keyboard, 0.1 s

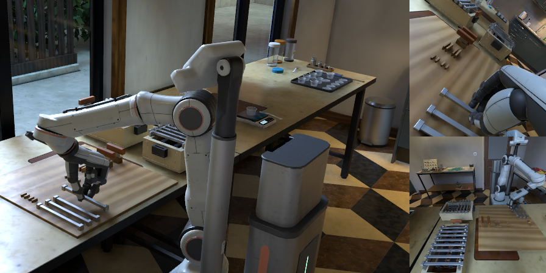R -310 813 1466, 1 100 0, 57 -1 82, 5, tips 21 53 177, 33 79 178, 8 79 178, -14 58 81, -31 58 74. Base. Camera 867, 3 38 93, 100 -8 0

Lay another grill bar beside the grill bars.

> d8 r10 w11 x5
